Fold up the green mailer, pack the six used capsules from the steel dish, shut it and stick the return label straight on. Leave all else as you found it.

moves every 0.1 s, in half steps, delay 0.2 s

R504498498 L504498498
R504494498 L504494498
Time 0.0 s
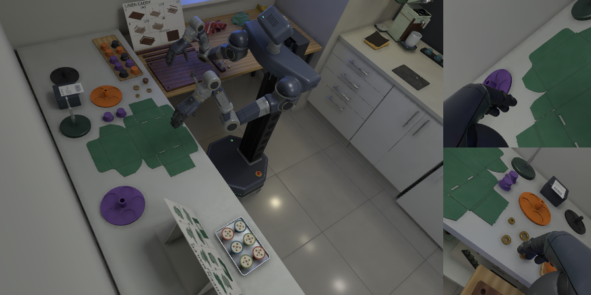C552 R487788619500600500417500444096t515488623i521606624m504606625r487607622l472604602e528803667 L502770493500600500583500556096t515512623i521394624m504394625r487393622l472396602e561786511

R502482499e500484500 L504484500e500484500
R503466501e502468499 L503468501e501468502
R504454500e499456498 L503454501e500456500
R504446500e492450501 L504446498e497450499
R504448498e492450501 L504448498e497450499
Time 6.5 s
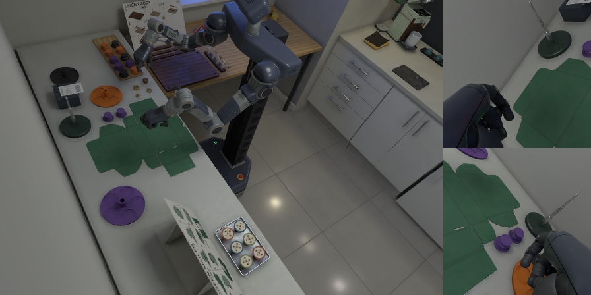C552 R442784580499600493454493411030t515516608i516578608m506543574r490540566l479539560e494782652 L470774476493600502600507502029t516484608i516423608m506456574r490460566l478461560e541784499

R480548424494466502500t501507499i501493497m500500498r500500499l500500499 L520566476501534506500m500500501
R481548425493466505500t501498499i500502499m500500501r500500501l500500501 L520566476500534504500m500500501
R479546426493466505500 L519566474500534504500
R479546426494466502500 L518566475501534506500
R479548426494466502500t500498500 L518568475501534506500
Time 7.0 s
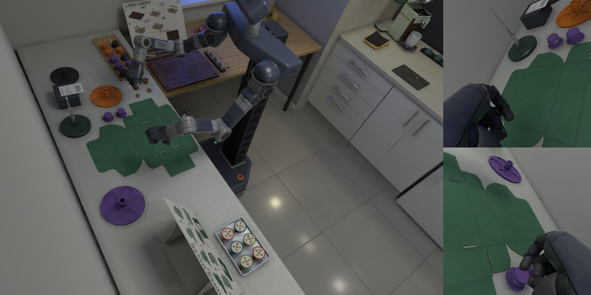C552 R436798559500599488486488402024t516520607i516574607m506543574r490540566l479539559e486782641 L475793469489599505594512469027t516483607i516424608m506456575r490459566l479461560e550790497

R480554428495466504500 L515574478500534504500
R481564436495466504500 L508580483500534504500
R484576448494468502500 L499586487501534502500
R489586464496470502500 L489590494501532502500
R493574479499478503500e485488454 L487576501498524501500
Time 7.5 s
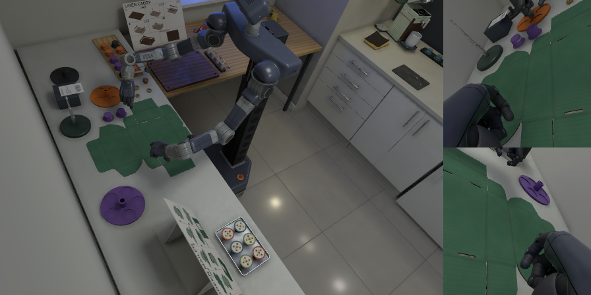C552 R431815540504599485518484403026t517518607i516575607m506543574r490540566l479539559e477779624 L477815464488599510579516441027t516483607i516424608m506456575r490459566l479461560e553789493

R499536494501490502500 L494538502498510501500
R503506501
hold
hold
hold
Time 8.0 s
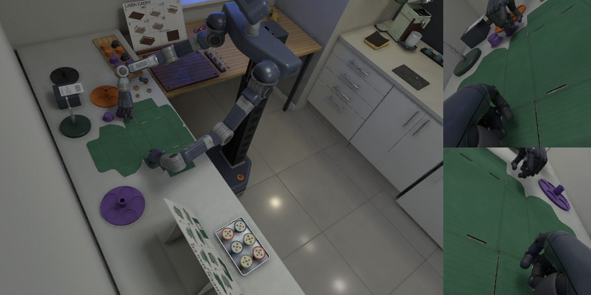C552 R430825537504599485528484405026t517518607i516575607m506543574r490540566l479539559e475778619 L475825464488599511572516432027t516483607i516424608m506456575r490459566l479461560e551787491

R499510498 L498510501
R499522498 L496520502
R499526498 L496524502
R497522499 L496522502
R500512500 L499512503
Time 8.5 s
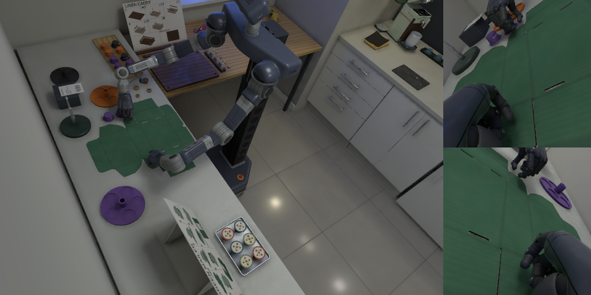C552 R429829537504599485528484405026t517518607i516575607m506543574r490540566l479539559e475778617 L474829464489599511572516433027t516483607i516424608m506456575r490459566l479461560e551787491

L501506502
hold
Lt500499500
hold
L501504502
R502500499 L500502504
R507500491 L497502512
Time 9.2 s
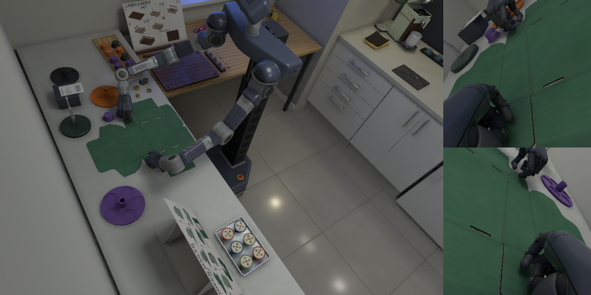C552 R429830537504599485528485405026t516518606i516575607m506543574r490540566l479539559e475778616 L474830464488599510572515433026t516482606i516424608m506456575r490459566l479461560e551786490

R513498484t499500500 L491500519
R512492488 L494492516t500501500
R508484494497498499500 L498486512
R507478495 L499480509t501498499
R508476494t501502498 L499478509
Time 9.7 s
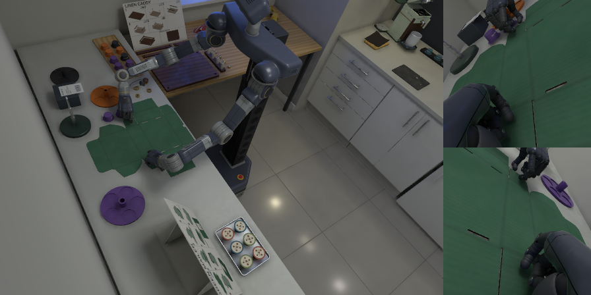C552 R430829535504599486528485405028t515516607i516575607m506543574r490540566l479539559e475778616 L472829466489599510572515433029t515484607i516424608m506456575r490459566l479461560e550787492

R506476498t501501499 L501478506
R507476495 L499476509
R507472491 L496472511
R512468486 L494468516
R515466480 L488468523
